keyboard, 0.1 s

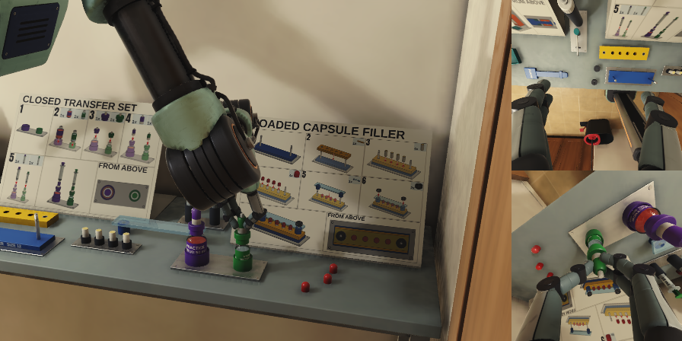R -14 491 1067, 10 97 24, -78 -8 62, 6, tips 0 -11 144, 12 12 146, -12 12 146. L -707 289 1278, 0 100 0, 97 0 -23, 126, tips 0 75 145, 12 -74 147, -12 -74 147. Base. Camera 604, 1 34 94, 100 -2 0

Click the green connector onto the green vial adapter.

R> r3 x6
